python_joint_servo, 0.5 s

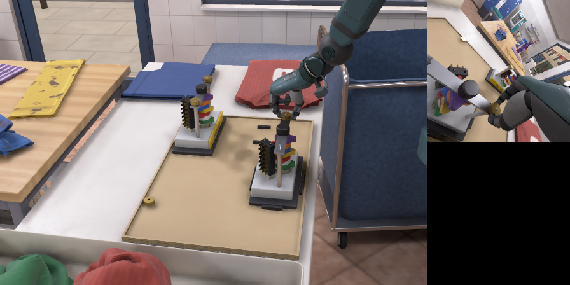R joints 68 19 135 -14 -18, 236 -425 165, -14 -15 -98, 60 -80 4, 10, tips 14 29 124, 15 64 125, 6 44 67. Torso joints 695. Base. Camera 932 546 805, -38 -77 -52, -88 48 -5
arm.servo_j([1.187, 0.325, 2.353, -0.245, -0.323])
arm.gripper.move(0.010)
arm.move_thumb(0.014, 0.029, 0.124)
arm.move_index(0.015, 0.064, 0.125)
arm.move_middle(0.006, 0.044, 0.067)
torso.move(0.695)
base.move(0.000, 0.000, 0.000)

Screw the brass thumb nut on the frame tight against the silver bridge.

arm.servo_j([1.240, 0.326, 2.380, -0.270, 0.323])
arm.gripper.move(0.000)
arm.move_thumb(0.018, 0.046, 0.119)
arm.move_index(0.017, 0.051, 0.121)
arm.move_middle(0.006, 0.045, 0.062)
base.move(0.000, 0.000, -0.001)
